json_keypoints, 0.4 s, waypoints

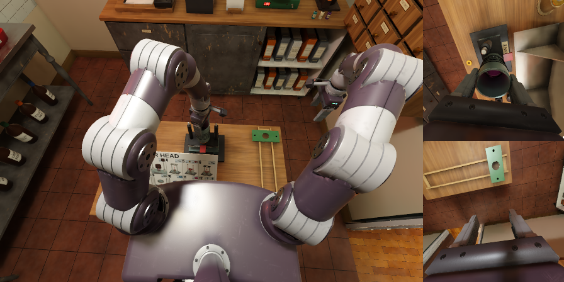R 481 -403 312, 0 0 -100, 100 -1 0, 67. L 433 65 233, 0 0 -100, -92 38 1, 66. Base. Head 3 63. Camera 7 2 934, 45 2 -89, 5 -100 0
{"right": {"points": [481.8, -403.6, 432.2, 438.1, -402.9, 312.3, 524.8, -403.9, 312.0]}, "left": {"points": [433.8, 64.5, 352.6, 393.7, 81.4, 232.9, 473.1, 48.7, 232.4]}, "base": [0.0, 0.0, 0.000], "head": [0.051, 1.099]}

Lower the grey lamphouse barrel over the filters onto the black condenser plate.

{"right": {"points": [481.4, -402.6, 432.6, 437.7, -402.0, 312.8, 524.5, -403.1, 312.5]}, "left": {"points": [432.7, 64.6, 337.1, 398.2, 79.8, 217.1, 468.2, 50.4, 217.2]}, "base": [0.8, -0.1, 0.000], "head": [0.050, 1.097]}
